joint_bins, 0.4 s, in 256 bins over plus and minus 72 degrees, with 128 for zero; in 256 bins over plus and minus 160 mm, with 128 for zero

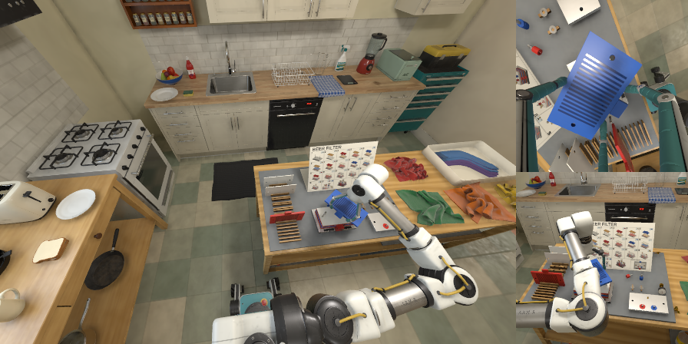R joints 98 88 -79 119 98 -104 -93, 421 -493 170, 0 1 -100, -57 82 0, 112, tips 0 -80 198, 44 30 201, -45 30 201. Torso joints 334. Base. Camera 92 -20 992, 60 -6 -80, -11 -99 -1

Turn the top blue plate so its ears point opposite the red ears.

124 125 131 125 127 127 201 142 128 128 128 128 128 128 128 128 128 128 128 128 128
